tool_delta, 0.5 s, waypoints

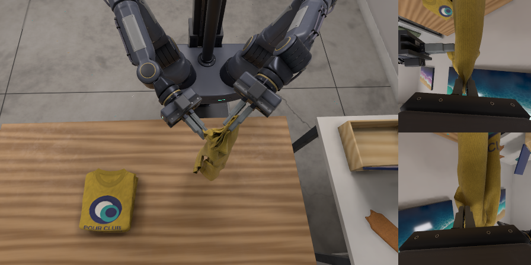R 52 626 246, 68 15 -72, 73 0 68, 3. L 109 547 241, -65 35 -68, 72 0 -69, 7. Base. Camera 1892, 6 93 37, 100 -6 0

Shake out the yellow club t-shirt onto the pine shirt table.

R451496489499516500502 L470502486500500500499 B501500499
